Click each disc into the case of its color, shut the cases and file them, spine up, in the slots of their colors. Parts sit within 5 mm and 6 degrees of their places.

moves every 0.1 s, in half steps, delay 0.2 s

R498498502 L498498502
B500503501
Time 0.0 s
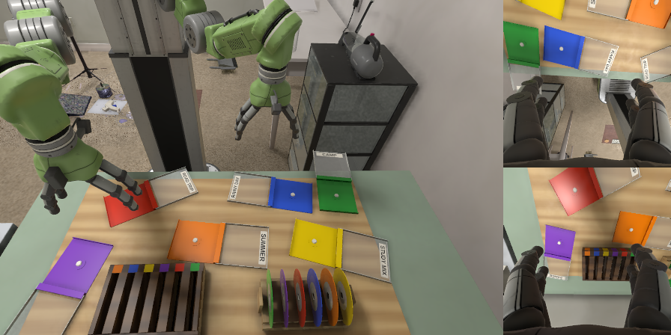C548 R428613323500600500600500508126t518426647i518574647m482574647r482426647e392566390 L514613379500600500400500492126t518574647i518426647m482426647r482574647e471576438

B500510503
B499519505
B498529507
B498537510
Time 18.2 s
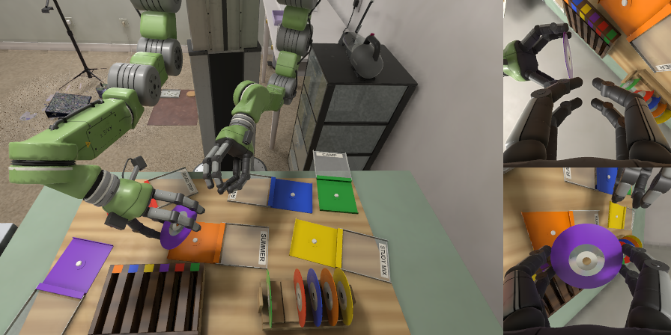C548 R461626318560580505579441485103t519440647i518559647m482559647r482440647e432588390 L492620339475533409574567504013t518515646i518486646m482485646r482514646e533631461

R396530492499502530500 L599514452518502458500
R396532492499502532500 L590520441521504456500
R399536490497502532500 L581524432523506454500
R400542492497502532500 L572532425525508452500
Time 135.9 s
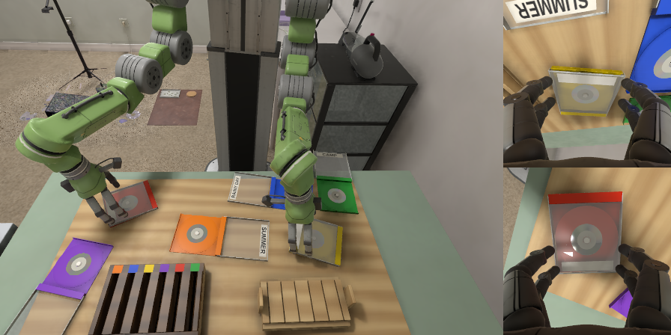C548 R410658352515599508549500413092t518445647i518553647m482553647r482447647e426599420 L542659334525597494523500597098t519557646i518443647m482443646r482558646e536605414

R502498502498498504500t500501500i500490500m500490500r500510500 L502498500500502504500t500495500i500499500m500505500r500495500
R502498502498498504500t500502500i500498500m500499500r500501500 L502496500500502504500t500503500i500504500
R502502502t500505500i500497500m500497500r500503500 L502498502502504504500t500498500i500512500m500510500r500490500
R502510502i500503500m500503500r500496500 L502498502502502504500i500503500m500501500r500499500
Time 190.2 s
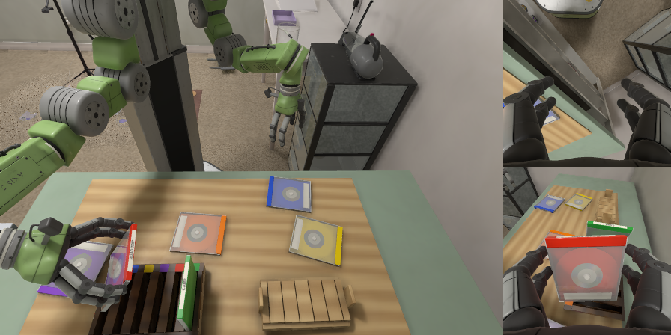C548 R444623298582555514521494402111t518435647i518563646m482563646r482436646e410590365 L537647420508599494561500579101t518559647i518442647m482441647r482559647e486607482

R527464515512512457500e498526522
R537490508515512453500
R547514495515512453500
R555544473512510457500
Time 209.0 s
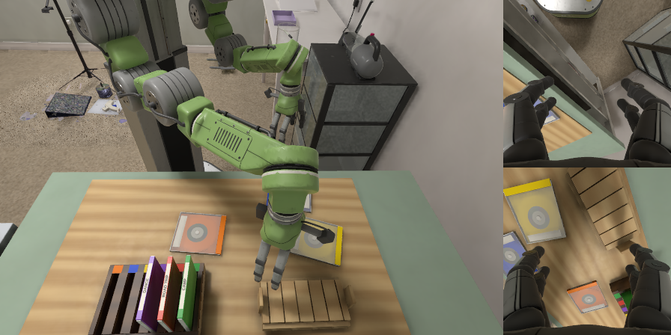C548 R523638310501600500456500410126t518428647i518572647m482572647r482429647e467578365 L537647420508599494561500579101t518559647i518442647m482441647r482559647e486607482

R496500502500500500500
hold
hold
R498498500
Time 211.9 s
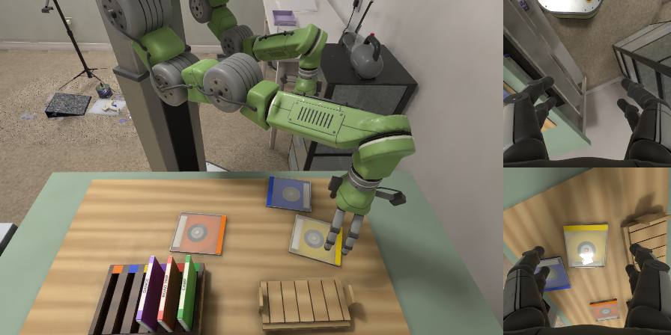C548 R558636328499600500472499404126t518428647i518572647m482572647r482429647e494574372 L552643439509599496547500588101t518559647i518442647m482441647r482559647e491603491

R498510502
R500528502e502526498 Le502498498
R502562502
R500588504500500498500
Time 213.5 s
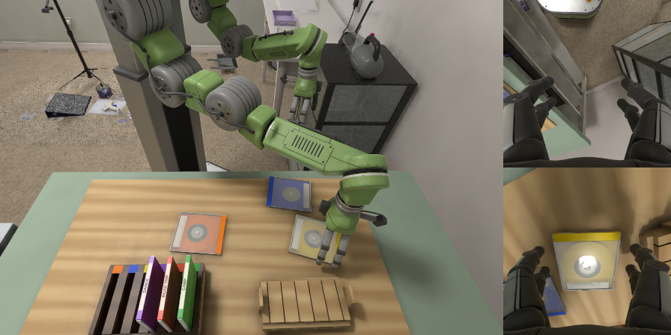C548 R558660328500600500472500404126t518428647i518572647m482572647r482429647e494588371 L552643439509599496547500588101t518559647i518442647m482441647r482559647e491603491

R498516502
R498508502t500503500i500497500m500498500r500503500
R498506502t500509500i500491500m500492500r500509500
Rt500513500i500488500m500489500r500512500
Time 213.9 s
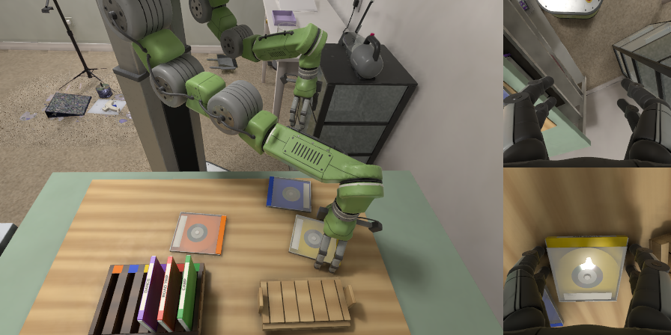C548 R558664328500600500473500404126t518428647i518572647m482572647r482428647e495589371 L552643439509599496547500588101t518559647i518442647m482441647r482559647e491603491

Rt500512500i500489500m500488500r500512500e502518498
Ri500498500m500494500r500507500
Rt500497501i500499501m500493501r500501501
Rt500499502i500493502r500507502e502510498
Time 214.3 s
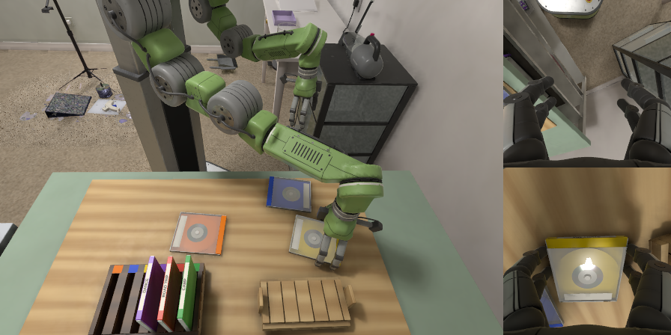C548 R558664328500600500473500404113t518435646i518565645m482566646r482435645e495590371 L552643439509599495547500588101t518559647i518442647m482441647r482559647e491603491

Rt500505503i500484503m500487503r500515503
Rt500511502i500478502m500481503r500522502
R497500506t501513502i500477502m500479503r500524502
R498490504
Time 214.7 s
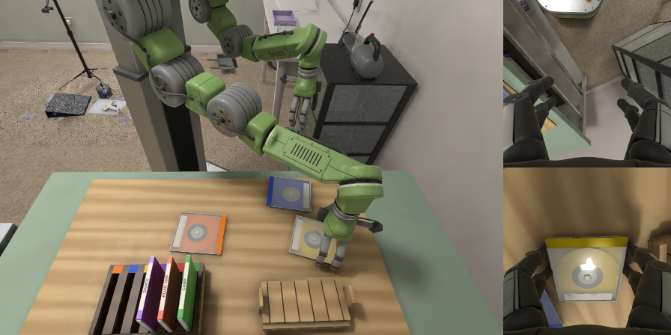C548 R558664328501600500473500404114t518434647i518564646m482564646r482436646e494591371 L552643439509599496547500588101t518559647i518442647m482441647r482559647e491603491

R496474502
R498460502e500490500
R498460502e502488500
R498468502e502488498
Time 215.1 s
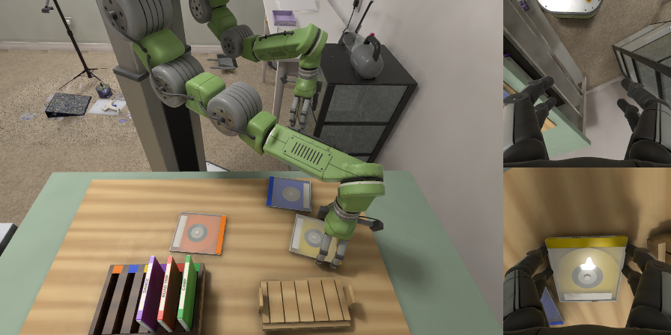C548 R558661328500600500473500404111t519436647i518563646m482563646r482436646e494590372 L552643438509599496547500588101t518559647i518442647m482441647r482559647e491603491

R498480502e502490498
Re504496498
hold
hold
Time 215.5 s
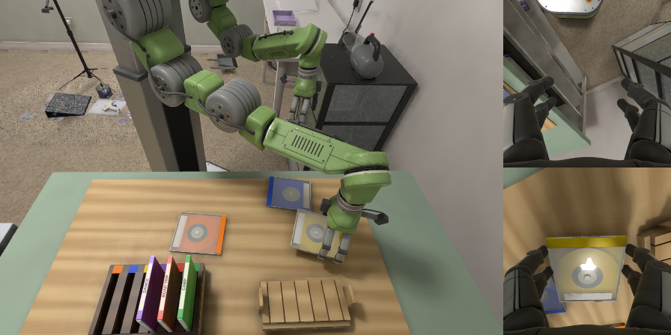C548 R558655328500600500473500404111t519436647i518563646m482563646r482436646e494588372 L552643439509599496547500588101t518559647i518442647m482441647r482559647e491603491

R498482502
R498468502
R498466502
R498474502
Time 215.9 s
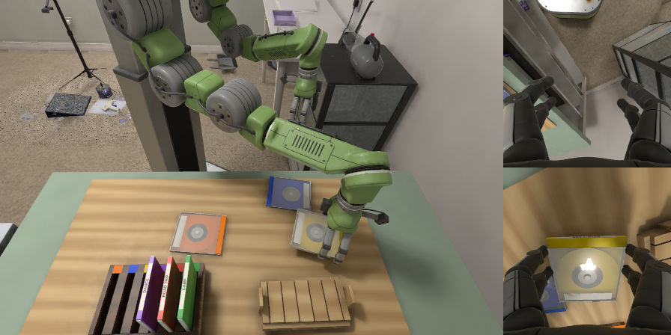C548 R558653328500600500473500404111t519436647i518563646m482563646r482436646e494587372 L552643439509599496547500588101t518559647i518442647m482441647r482559647e491603491

hold
R498494502
hold
hold
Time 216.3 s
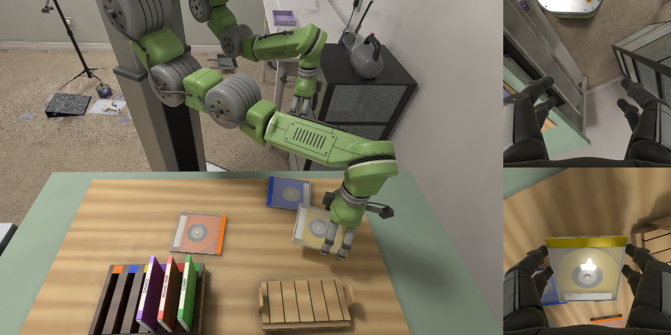C548 R558649328500600500473500404111t519436647i518563646m482563646r482436646e494585372 L552643439509599496547500588101t518559647i518442647m482441647r482559647e491603491

hold
hold
Rt499511501r501524502
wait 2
B497498500
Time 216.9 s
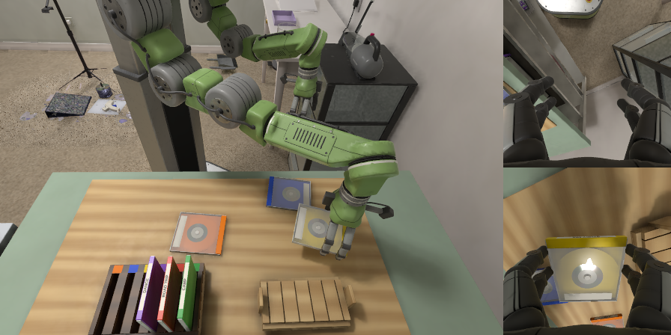C548 R558649328500600500473500404111t518436647i518563646m482563646r482436646e494585372 L552643439509599496547500588101t518559647i518442647m482441647r482559647e491603491

B489493500
B476486500
B464480500
B455474500
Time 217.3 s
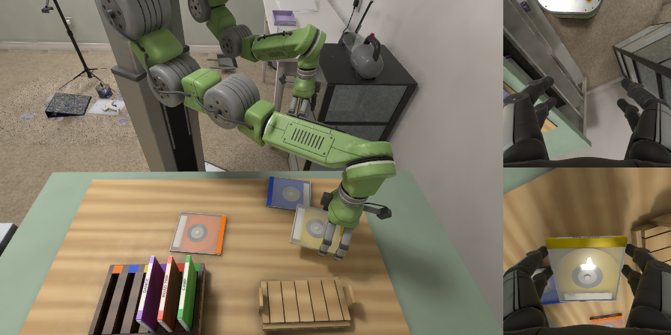C548 R554650328499600500473500404111t518436647i518563646m482563646r482436646e488585372 L548644438509600495547500588101t518559647i518442647m482441647r482559647e485603491

B449471500
B447469500
B449471499
B455474499
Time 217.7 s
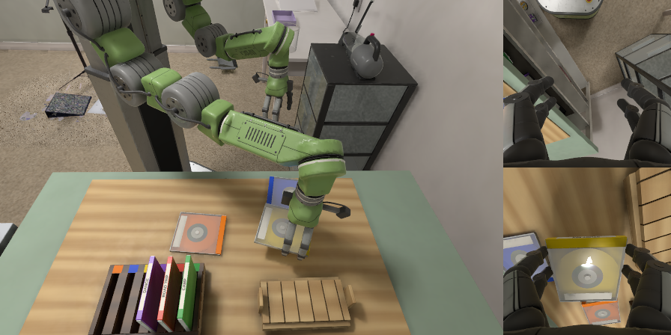C548 R528649327500600500473500404111t518436647i518563646m482563646r482436646e464586371 L522643438510599495547500588101t518559647i518442647m482441647r482559647e461603490

B463478500
B474484500
B485491500
hold
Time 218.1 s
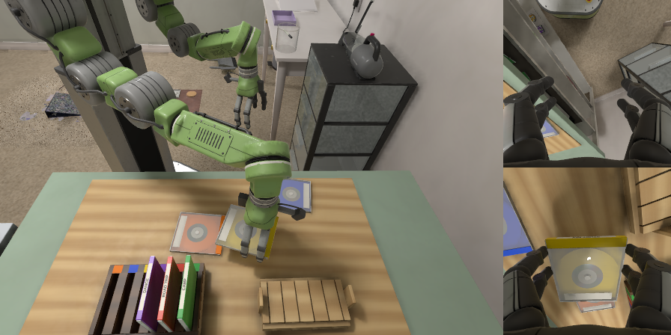C548 R508649326501600500473500404111t518436647i518563646m482563646r482436646e445585369 L503643436510599496547499588101t518559647i518442647m482441647r482559647e443603488

hold
hold
hold
hold
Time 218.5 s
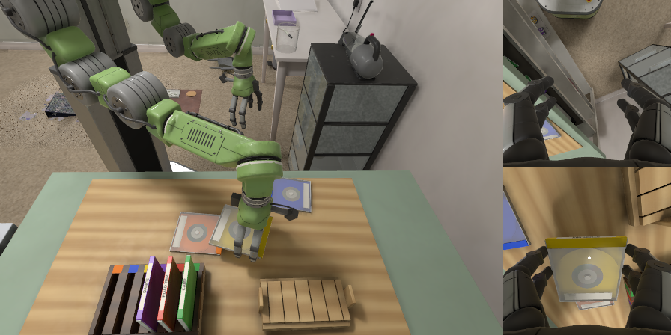C548 R508649326500600500473500404111t518436647i518563646m482563646r482436646e444585370 L503643436509599496547500588101t518559647i518442647m482441647r482559647e441603488

hold
hold
hold
hold
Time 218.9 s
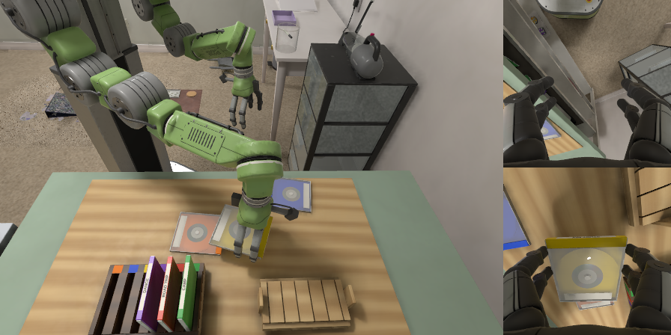C548 R507649326500600500473500404111t518436647i518563646m482563646r482436646e443585370 L502643436510599496547500588101t518559647i518442647m482441647r482559647e441603489

hold
R486460499499500494500
R470422495497498486500
R453398491496496478500
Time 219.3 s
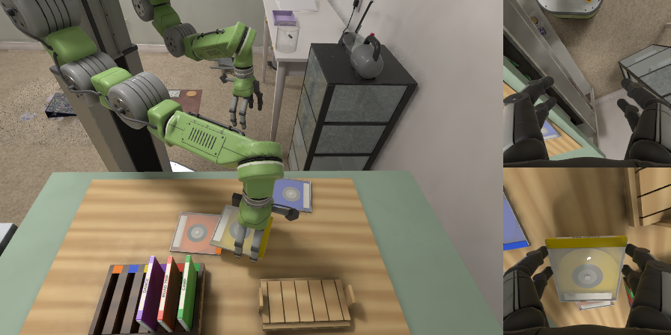C548 R507647326502600500473500404111t518436647i518563646m482563646r482436646e442585370 L502643436509599496547500588101t518559647i518442647m482441647r482559647e441603489

R439394488497494472500t501510502r500525502
R428396481497494466500
R420406474498492460500e415522509 Le502498498
R413418469497490453500e415544506 Le502496498
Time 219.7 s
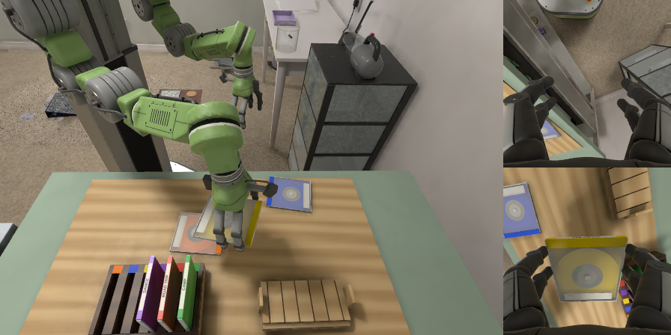C548 R496625323523597497477502403111t518436647i518563646m482563646r482436646e426585374 L502643436509599495547500588101t518559647i518442647m482441647r482559647e441603489

R407430467497490451500e420556500 Le500496500
R405446464497490449500e424552500 Le500496502
R407462465497490449500e427542505
R413476461495490449500e433540503 Le502502498
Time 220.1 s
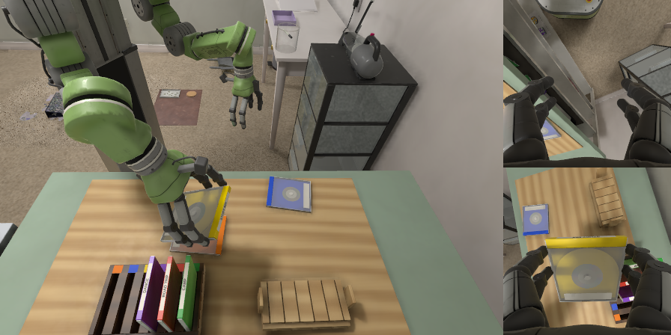C548 R478610316556583497485506401111t518436647i518563646m482563646r482436646e408596375 L502643436509599495547500588101t518559647i518442647m482441647r482559647e441602489

R420488460495490449500
R424504458497492447500
R428516455497492447500
R433532451497494447500
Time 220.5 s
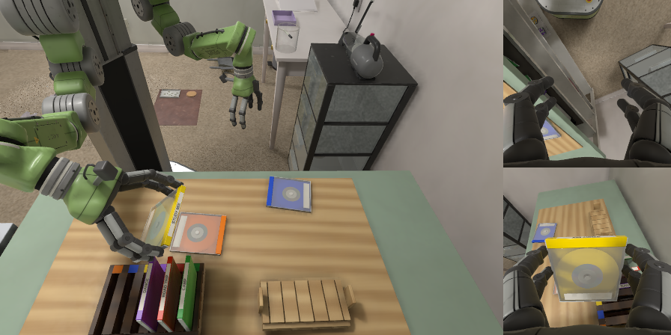C548 R461606307583556500495507400111t518436647i518563646m482563646r482436646e395604376 L502643436509599496547500588101t518559647i518442647m482441647r482559647e441602489

R441546450497496449500
R451568447497496449500
R463582444499496452500
R477578453500498462500
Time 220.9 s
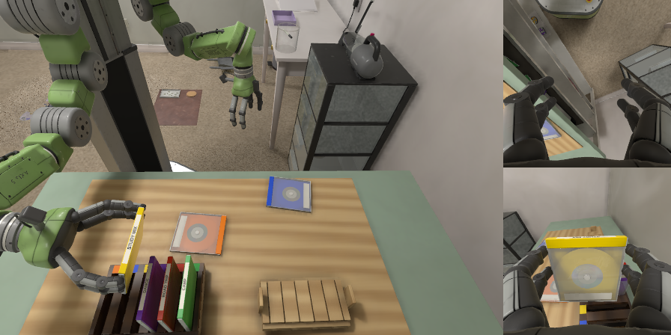C548 R449616296598521503502506400111t518436647i518563646m482563646r482436646e389610370 L502643436509599495547500588101t518559647i518442647m482441647r482559647e441602489

R489562467501500474500
R499534486499500488500
hold
R502498504
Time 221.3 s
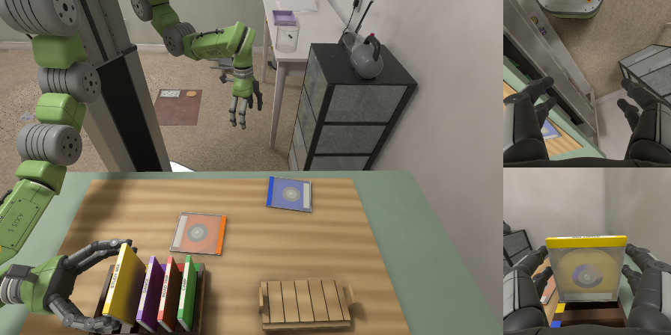C548 R446628287600499505505505400111t518436647i518563646m482563646r482436646e387612360 L502643436509599496547499588101t518559647i518442647m482441647r482559647e441602489

hold
R500500502
R498510500502502500500
R498518500502502502500
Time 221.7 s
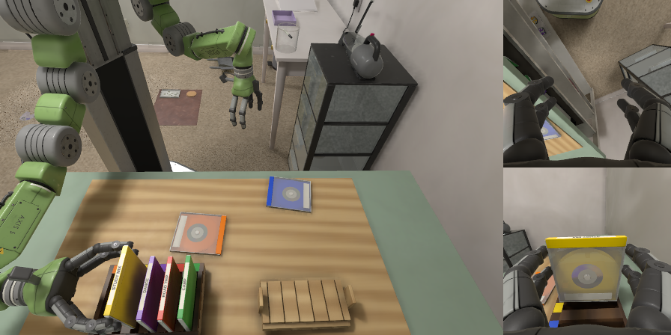C548 R446628288600500504504505400111t518436647i518563646m482563646r482436646e387612360 L502643436509599496547500588101t518559647i518442647m482441647r482559647e441602489

R498520502502500502500
R500514502
R500508500
R500504498
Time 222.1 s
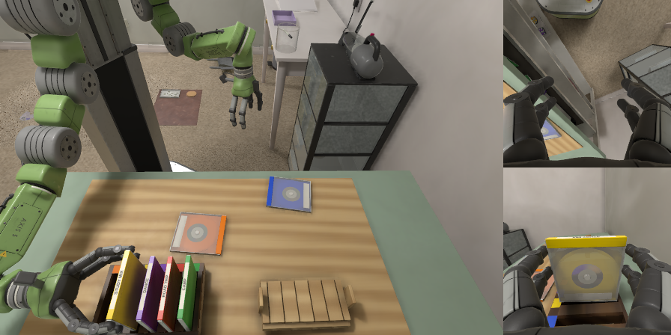C548 R446633287600501504504506400111t518436647i518563646m482563646r482436646e387613359 L502643436509599496547500588101t518559647i518442647m482441647r482559647e441602489

R500506500498500500500
R499512506496500500500
R499518510492500499500
R499522510490500499500
